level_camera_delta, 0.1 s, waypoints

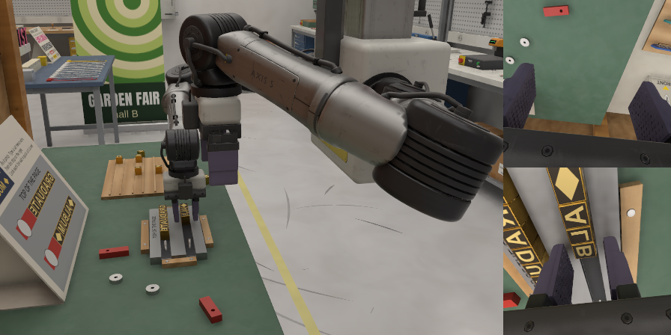R -158 509 1091, 0 100 0, 98 0 19, 33. L -49 241 689, 0 100 0, 19 0 -98, 94. Base. Camera 551, 0 34 94, 100 0 0

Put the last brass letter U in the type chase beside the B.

R482480542500500499500 L500500500 B501500500
